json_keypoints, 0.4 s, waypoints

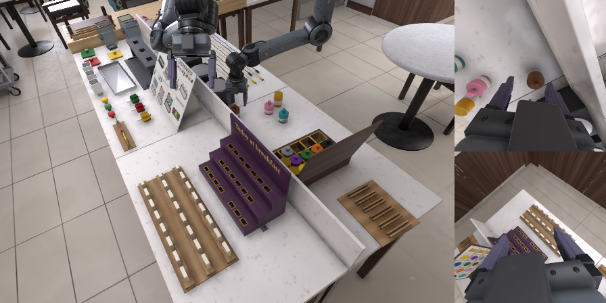R 571 -180 508, 65 0 -76, 0 -100 0, 94. L 119 -101 103, 0 0 -100, -15 -99 0, 66. Base. Camera 1192 -8 922, -67 -10 -73, -8 99 -6
{"right": {"points": [492.9, -179.9, 599.2, 570.7, -122.9, 507.7, 570.5, -236.9, 507.7]}, "left": {"points": [118.7, -100.8, 223.1, 112.2, -143.4, 103.1, 125.3, -58.1, 103.1]}, "base": [0.0, 0.0, 0.000]}

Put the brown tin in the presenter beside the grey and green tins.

{"right": {"points": [493.1, -180.0, 599.3, 570.8, -123.0, 507.9, 570.7, -237.0, 507.8]}, "left": {"points": [101.5, -115.4, 214.0, 93.2, -157.6, 94.0, 110.0, -73.1, 94.0]}}
